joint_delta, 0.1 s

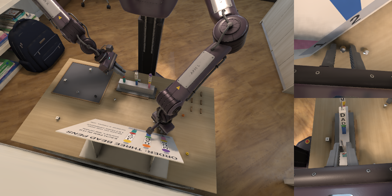R joints 82 61 -121 121 -23 7 -133, 335 -64 196, -3 71 -71, 100 5 0, 13. L joints 78 23 -119 62 -56 5 -87, 548 195 74, 0 0 -100, -64 -77 0, 28. Torso joints 735. Base. Camera 799 142 786, -50 -7 -86, -22 97 5

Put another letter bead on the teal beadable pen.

R500499501500500500501515 L500500500499499501500472 B500500500
